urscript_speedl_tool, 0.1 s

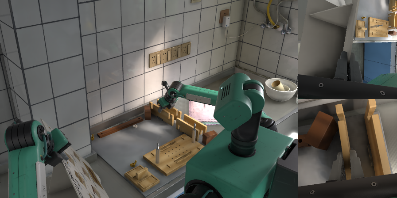R 82 978 1617, -34 85 40, 76 0 64, 11. L -245 617 744, 19 78 59, 76 -50 42, 3. Base. Camera 1048, 1 49 87, 100 -1 0

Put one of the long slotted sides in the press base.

speedl(in_tool([0.072, 0.002, -0.125, 0.00, 0.00, 0.00]), a=5) # right
rq_move(255) # right
speedl(in_tool([0.000, 0.000, 0.000, 0.00, 0.00, 0.00]), a=5) # left
rq_move(254) # left
set_base([0.000, 0.000, 0.00])
